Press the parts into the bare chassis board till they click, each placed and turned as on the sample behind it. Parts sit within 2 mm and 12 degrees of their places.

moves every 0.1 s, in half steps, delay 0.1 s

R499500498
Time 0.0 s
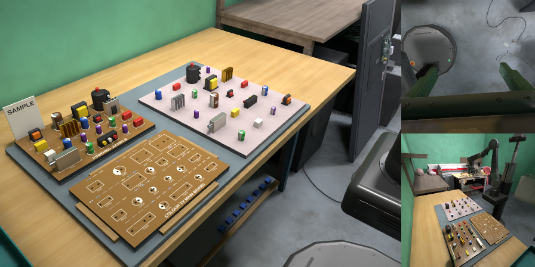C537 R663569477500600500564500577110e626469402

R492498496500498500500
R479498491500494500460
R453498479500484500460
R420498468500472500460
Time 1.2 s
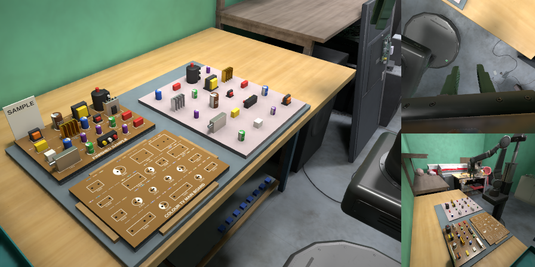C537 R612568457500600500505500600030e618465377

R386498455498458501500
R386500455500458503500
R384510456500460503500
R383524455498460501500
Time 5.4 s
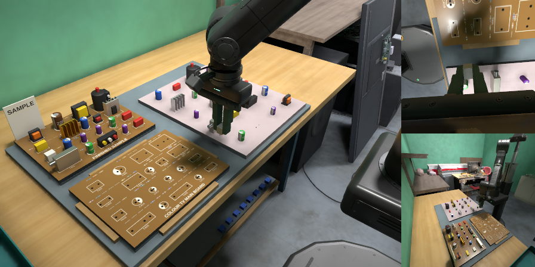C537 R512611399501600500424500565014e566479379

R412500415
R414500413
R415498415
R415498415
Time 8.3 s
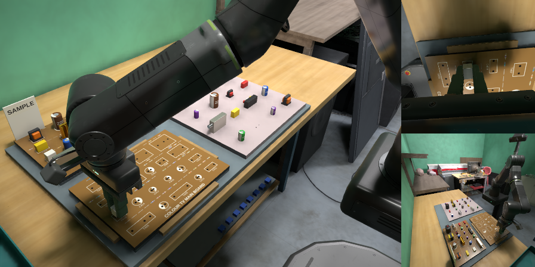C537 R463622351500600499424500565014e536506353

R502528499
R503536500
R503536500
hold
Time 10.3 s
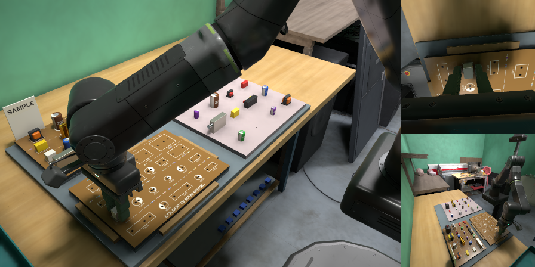C537 R463623350500600500424500565024e536507352

R506448529
R511440556
R517458588
R521482611
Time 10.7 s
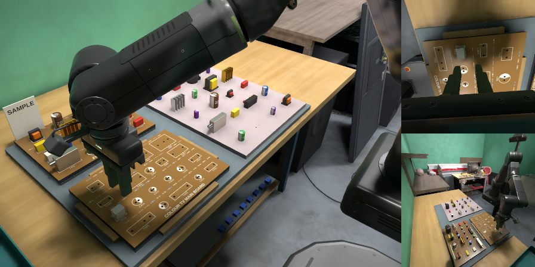C537 R464612359500600500424500565024e540501357

R520496622
R520498622
R521498621
R523498622
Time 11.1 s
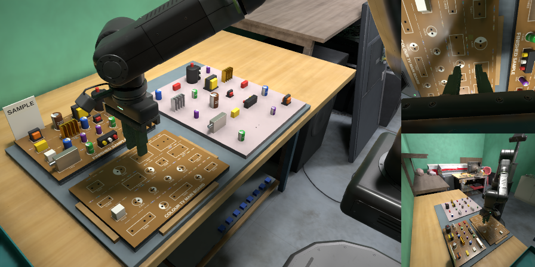C537 R469611386500600499424501565024e542497370

R523498622
R521498621
R521498621
R523500622
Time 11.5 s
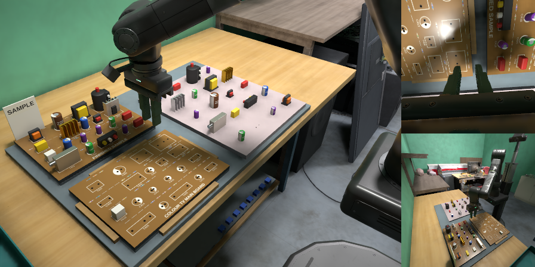C537 R473611413500600499424501565024e543497384

R523500622
R521498621
R521498621
R523498622
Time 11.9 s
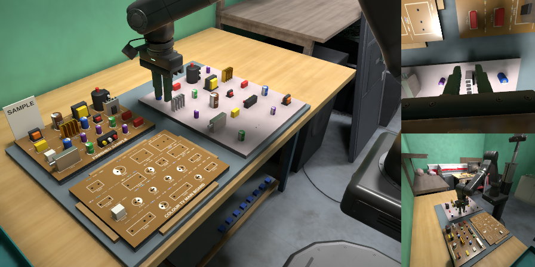C537 R478611441500600499424501565024e543500399

R521500621
R520502617
R519520599
R515534576
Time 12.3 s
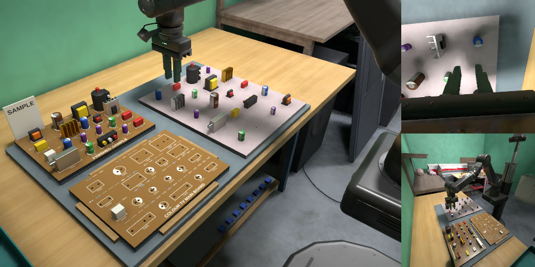C537 R482612467500600499424500565024e544507413

R506534542
R503526513
R503514500
hold
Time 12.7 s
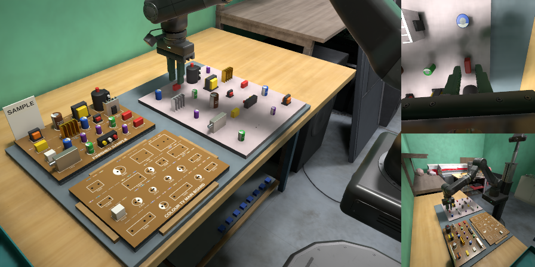C537 R484619475500600499424501565024e542513420

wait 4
R499498498
hold
hold
hold
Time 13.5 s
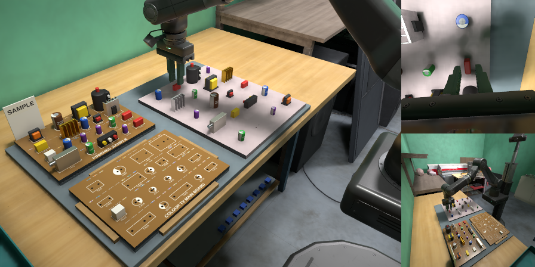C537 R483619475500600500424500565024e542514420

R503508497
R502518496500498500500
R500522497
R502518499
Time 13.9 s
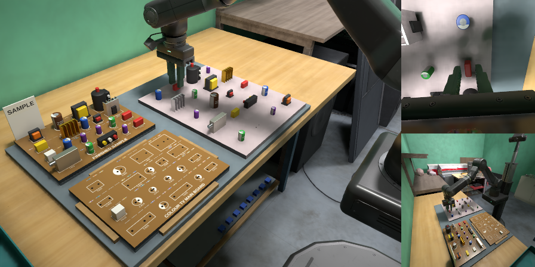C537 R483622475500600500424500564024e541515421

R503510500
R502504499500500500475
hold
hold
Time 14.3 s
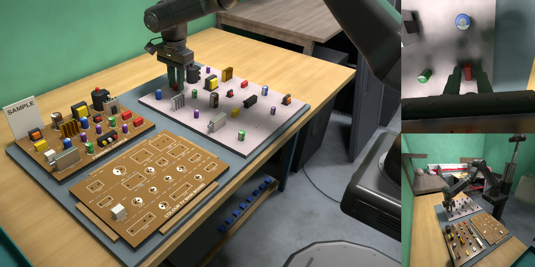C537 R483625475500600500423501564024e540516421

hold
hold
hold
R503496500
R503484500
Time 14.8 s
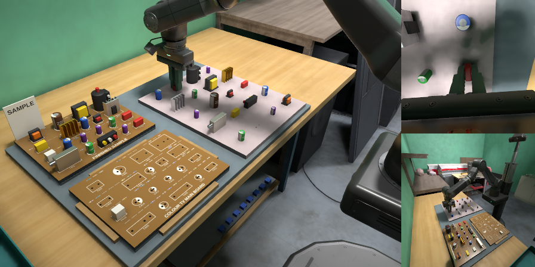C537 R483625475500600500424501564010e540516421

R502466496
R504438481
R511420457
R517434420
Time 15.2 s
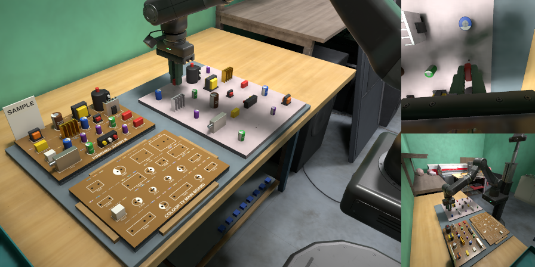C537 R483617473500600500424500564010e543511419

R522462393
R524482380
R526494376
R526498376
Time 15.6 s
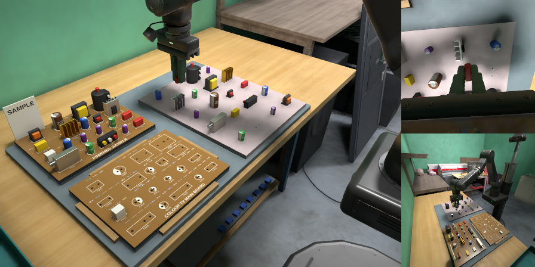C537 R488607451500600500424500564010e549497405

R524498377
R524498377
R526500376
R527508377500502500500
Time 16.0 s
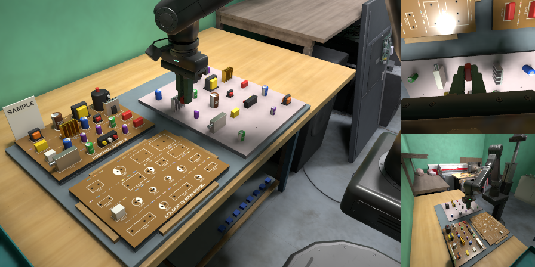C537 R493607424500600500424500564010e554488391

R525520381
R521542398
R518560422
R511552457
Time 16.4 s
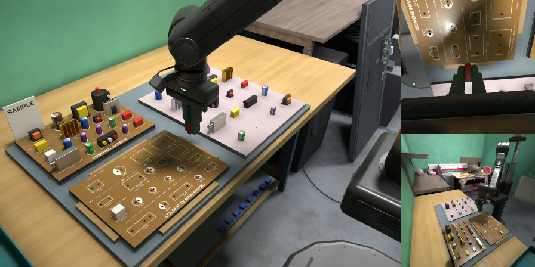C537 R498612398500600501424500565010e556485378

R506530485
R503512497498500501500
R501502502
hold
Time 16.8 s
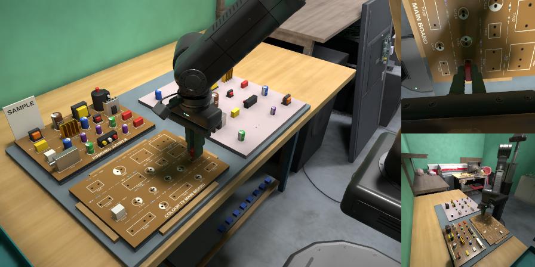C537 R499621392500600500424500565010e552488375

hold
hold
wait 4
R503502500
R503506500
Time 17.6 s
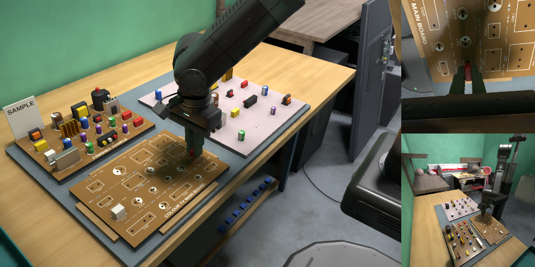C537 R499621392500600500424500565010e552488375

R504506502
R505504503
R504508502
R503516500
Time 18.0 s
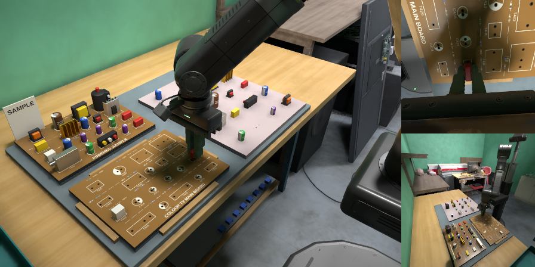C537 R499622392500600500424500565010e551489375

R502528499
R502540499
R503542500
hold
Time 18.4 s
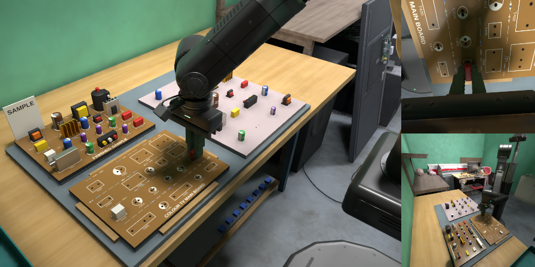C537 R499622392499600500424499565010e550489375

hold
R503536500
R503528500
R503516500
R503506500
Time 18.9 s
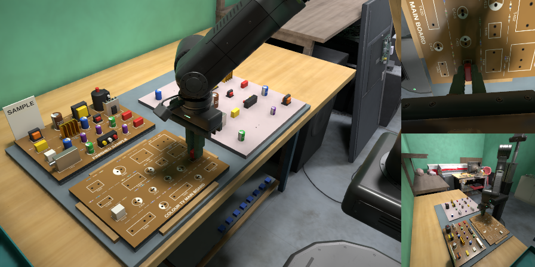C537 R499622392500600500424500565010e551489375

R503498500
R503490500
hold
hold
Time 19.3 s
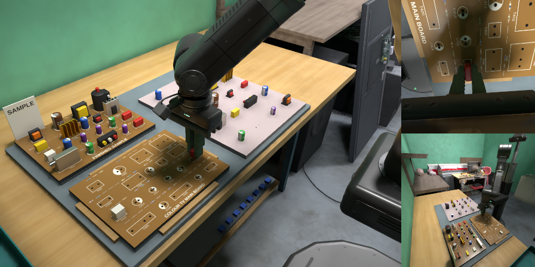C537 R499621392500600500424500565010e552489375

R500498500
hold
hold
R502504499
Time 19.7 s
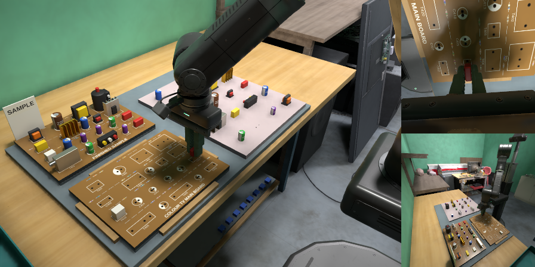C537 R499621392500600500424500565010e552488375

R500508497
R503506500
R504504505
R503508503
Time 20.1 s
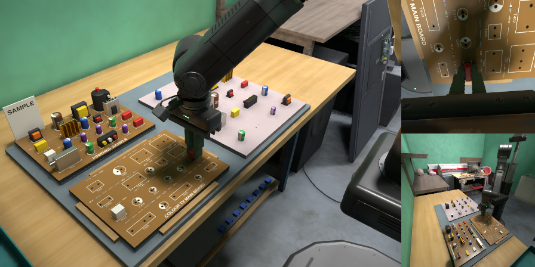C537 R499622392500600500424500565010e551489375

R500514500
R502524499
R502532499
R501528502
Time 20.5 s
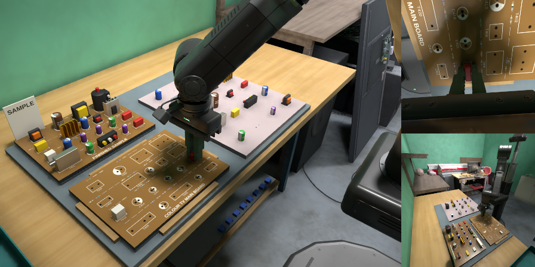C537 R499624392500600500424500565011e550490375

R501528502
hold
hold
R503516500
R503504500
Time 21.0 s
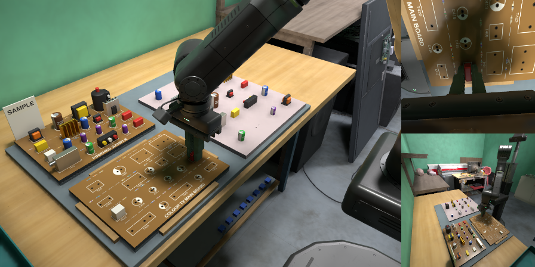C537 R499624392500600500424500565010e549490375

R503500500
R501496502
hold
hold
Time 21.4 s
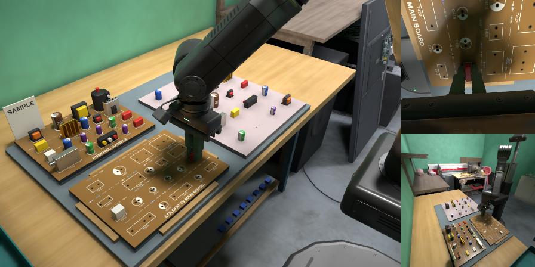C537 R499624392500600500424500565010e550490375

R501496502500500500510
R501498502
hold
hold
hold
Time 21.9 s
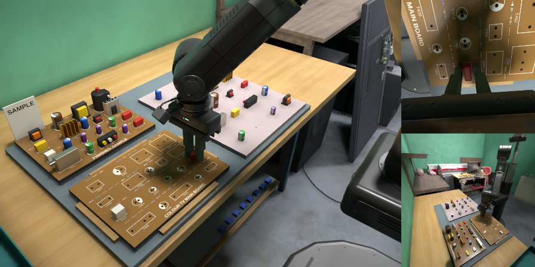C537 R498624392500600500424501565020e550490375

R503496500
R503484500
R505470503
R514450525
R524438550500500500505
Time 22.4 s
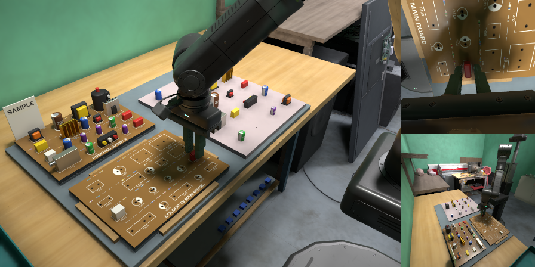C537 R499620393500600500424501565020e552488375

R536456577
R544482599
R549496610
R550498612
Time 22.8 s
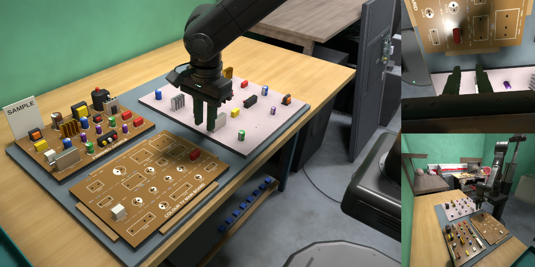C537 R506611409500600499424501565025e561483383

R552498611
R550498612
R550500612
R550500612
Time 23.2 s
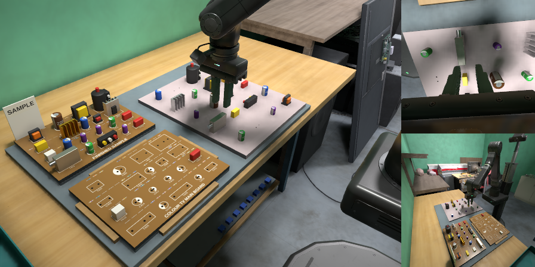C537 R517611434500600499424501565025e564483396

R549500610
R549500610
R551500609
R548504606
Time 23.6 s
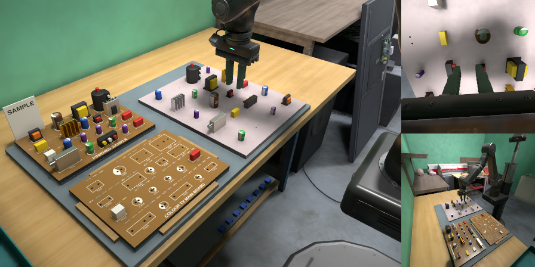C537 R528611459500600499424501565025e568485410

R539520590
R530534566
R517534535
R508526512
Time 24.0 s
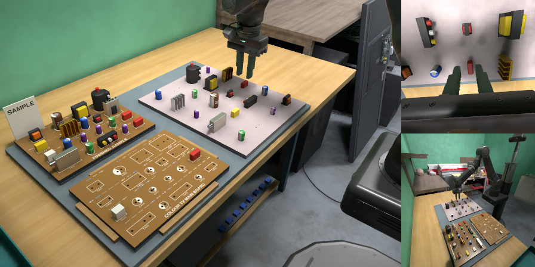C537 R536616479500600499424501565025e569491423

R502514499
hold
hold
hold
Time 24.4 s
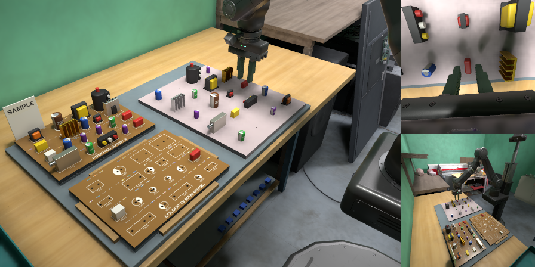C537 R537619480500600500424501565025e568493425

hold
hold
R500498497
hold
R500500497
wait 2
R502508499
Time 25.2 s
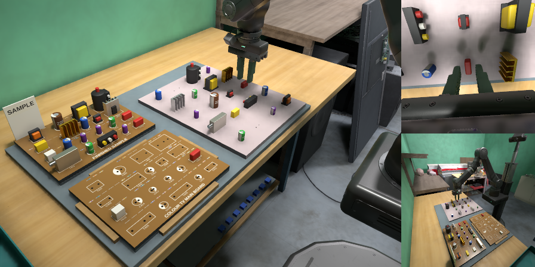C537 R537619480500600500424500565025e568493425

R502518499500502500500
R502520499
R502518499
R502512499
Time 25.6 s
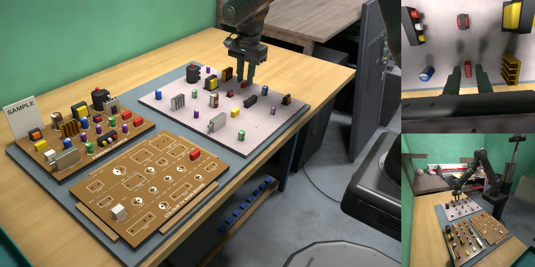C537 R537623480501600500425501566025e567495426

R502504499501500502474
hold
R500498500500500500500
hold
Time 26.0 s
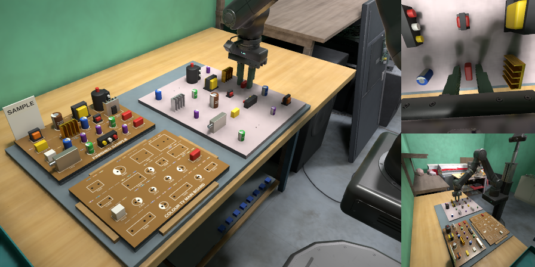C537 R537624480500600500425500566025e566495427

hold
hold
R502496499
R502484499
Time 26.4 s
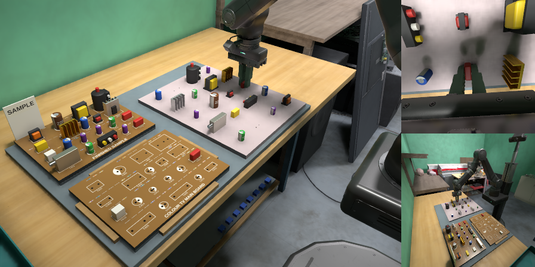C537 R537624480500600500425500566010e566496427

R500466494
R495440478
R487426453
R477444420
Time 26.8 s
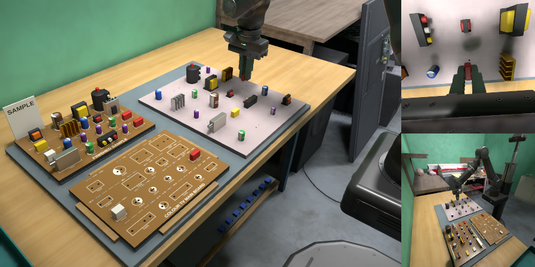C537 R536615477500600500425500566010e569491423

R469474392
R464492381
R465498378
R463500376
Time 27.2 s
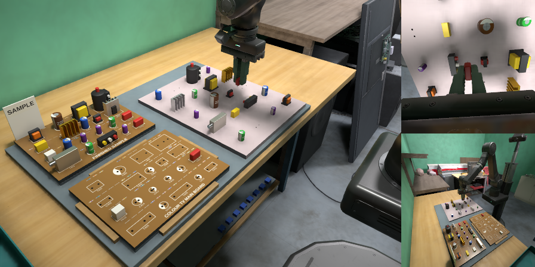C537 R529609454500600500425500566010e570483408

R463498376
R465498378
R465498378
R465500378498498501500
